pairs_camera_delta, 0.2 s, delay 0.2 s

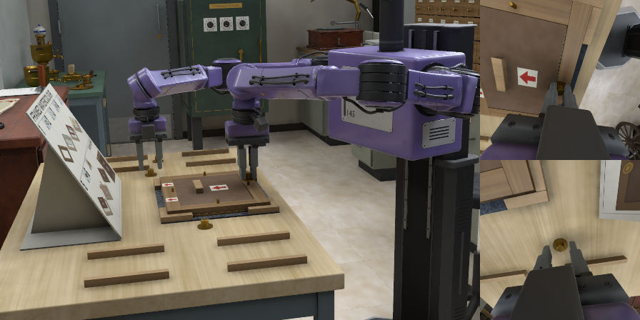R -237 12 1724, 4 97 25, -98 8 -17, 37. L 19 30 1525, 3 97 25, 98 -7 17, 14. Camera 463, -4 -97 -25

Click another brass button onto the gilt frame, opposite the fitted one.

R: position x=+1 y=+14 z=+3 rotation rx=+0.0 ry=-0.5 rz=-0.2 | L: position x=+0 y=+16 z=+5 rotation rx=+0.0 ry=+0.0 rz=+0.0 grip=-14
